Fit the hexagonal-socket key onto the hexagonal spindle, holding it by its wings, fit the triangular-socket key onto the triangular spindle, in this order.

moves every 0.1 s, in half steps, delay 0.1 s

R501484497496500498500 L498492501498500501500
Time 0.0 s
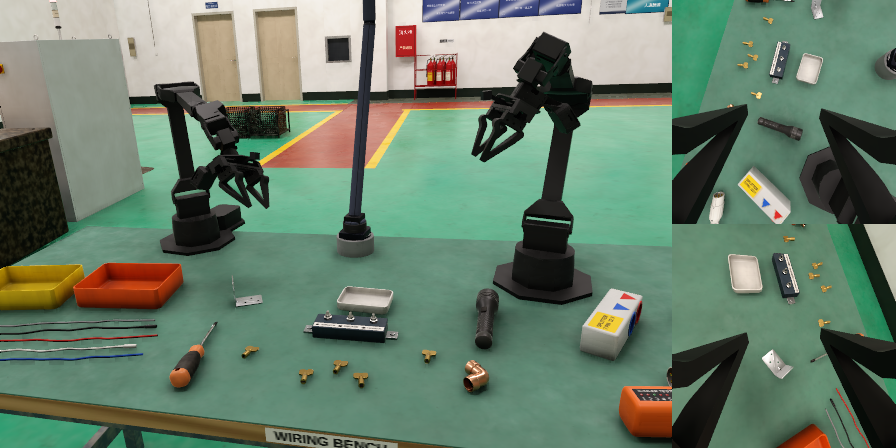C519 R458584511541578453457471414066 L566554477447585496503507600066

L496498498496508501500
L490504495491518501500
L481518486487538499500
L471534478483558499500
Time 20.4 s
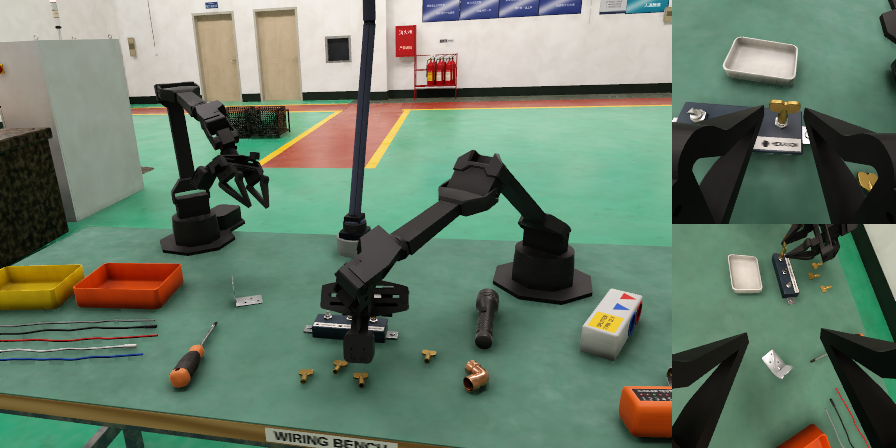C519 R458584511541578453457471414066 L517622468518564575598496480038

L499490498
L494468494496500505500
L488444489497500509500
L486436483497498509500
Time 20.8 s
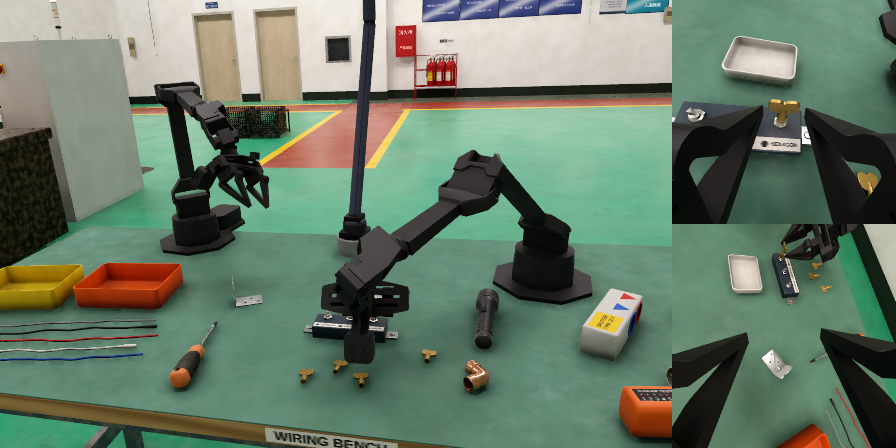C519 R458584511541578453457471414066 L517622468518564574598496480038

L487436480499498506500
L491444479
L494456483
L495470489
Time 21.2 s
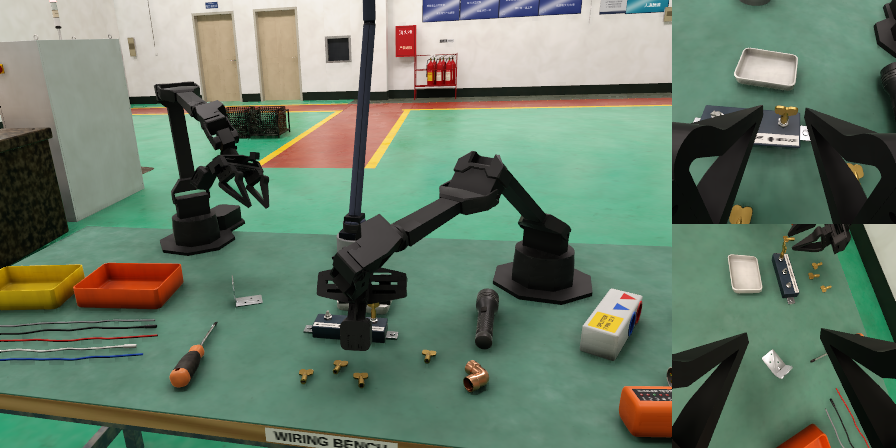C519 R458584511541578453457471414066 L515614466517565574598497481038

hold
hold
hold
L499478496487496499500
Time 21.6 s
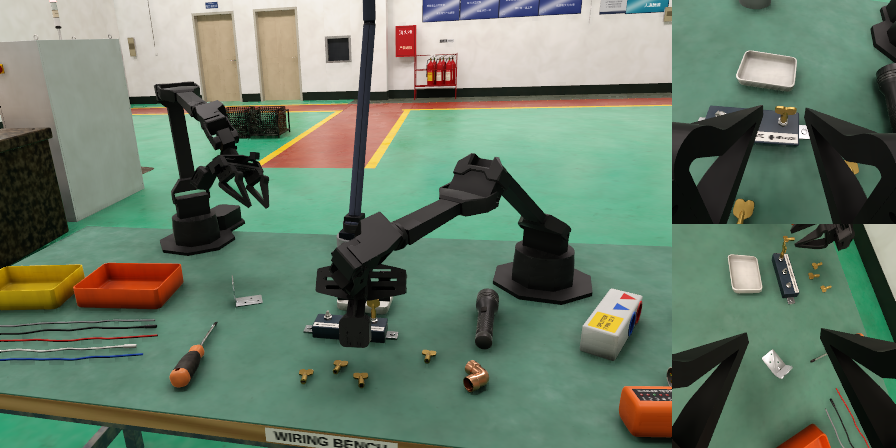C519 R458584511541578453457471414066 L515613465517565575598497481038

L506472494472490494500
L513470491449484488500
L520464487427480483500
L527468480410478482500
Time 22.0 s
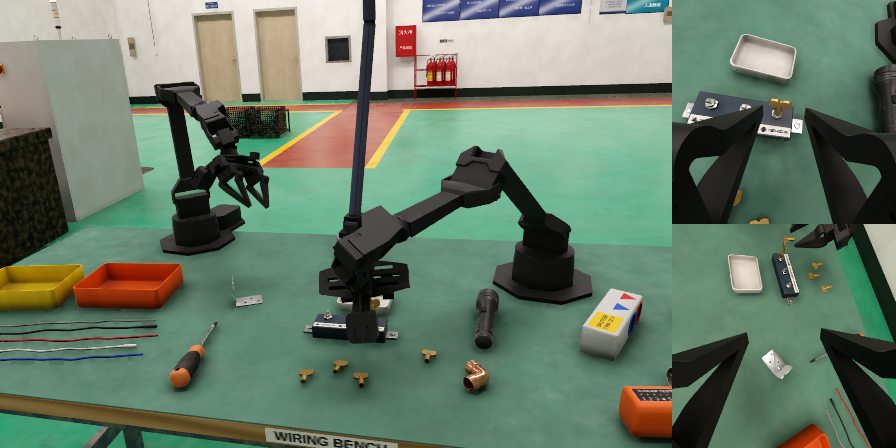C519 R458584511541578453457471414066 L517614464518573566598487488038

L535476473400480482500
L539482468394488488500
L543482463392496492500
L543482460390508500500
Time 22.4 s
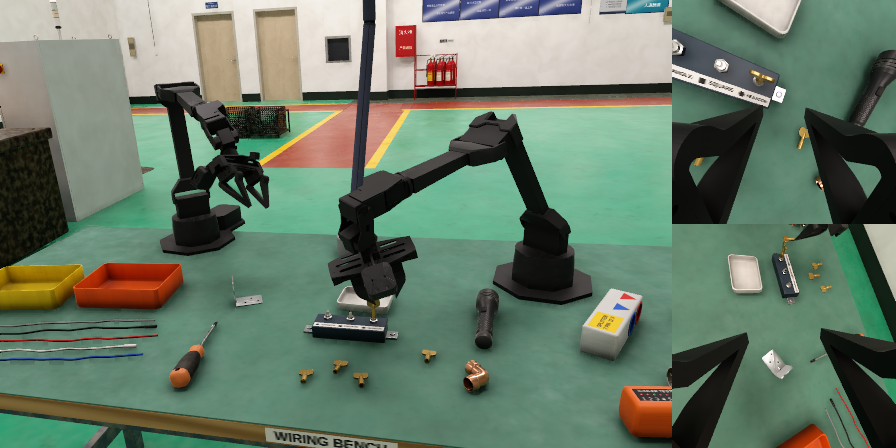C519 R458584511541578453457471414066 L523614460525594522596473510038

L543482456392518506500
L544484450394532514500
L543488448402546521500
L543494448413560528500
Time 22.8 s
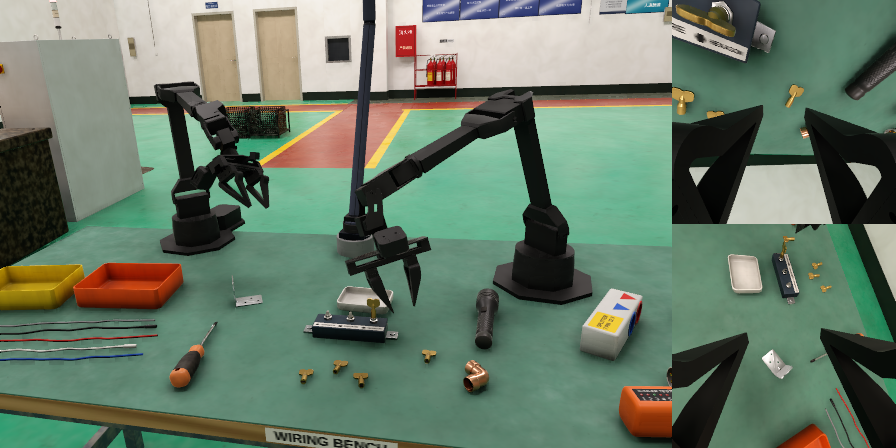C519 R458584511541578453457471414066 L531616454524590465597481516038

L540504455430568531500
L532518469453568531500
L527534487475560524500
L522546500492544513500
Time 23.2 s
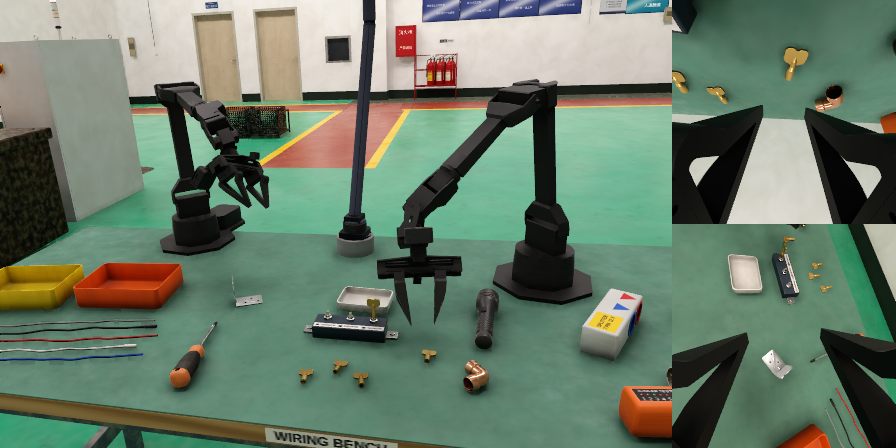C519 R458584511541578453457471414066 L537620447493572431599498487038

L517546508501528504500
L507530507
hold
hold
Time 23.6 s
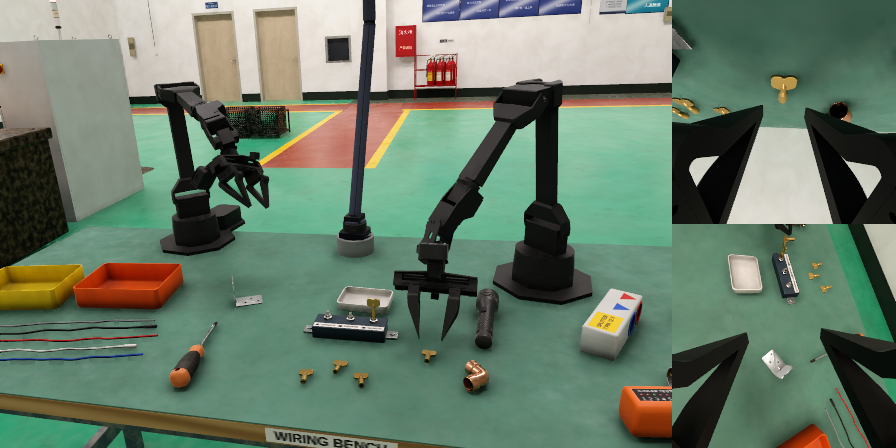C519 R458584511541578453457471414066 L540627448480572433596501473038

hold
hold
L499504498
L497510499497500499500
L496520501497502499500
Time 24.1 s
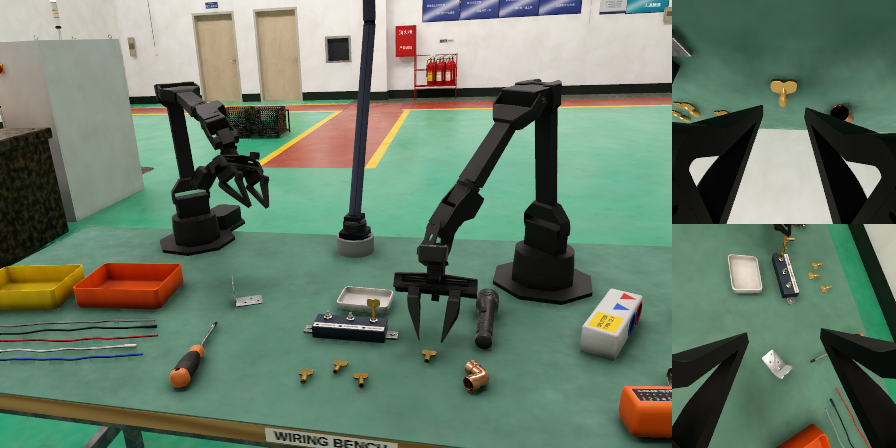C519 R458584511541578453457471414066 L540628448480572433596501472038

L494526502
L494528502
L493526500
L496520501
